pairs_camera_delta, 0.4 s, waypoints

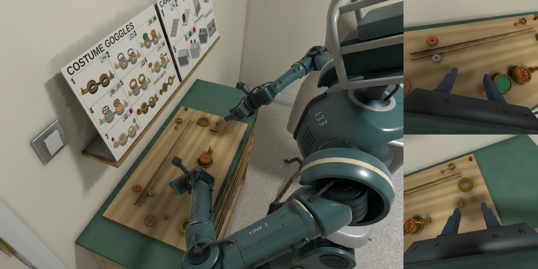R 124 -87 1216, -57 31 76, 47 -63 61, 47. L -82 169 1015, -40 14 91, 80 -43 42, 59. Base. Camera 911, 0 -70 -71

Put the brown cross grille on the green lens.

L: position x=-101 y=+99 z=-85 rotation rx=+0.6 ry=-11.0 rz=-10.5 | base forward=+0 left=+0 turn_left=+0.0
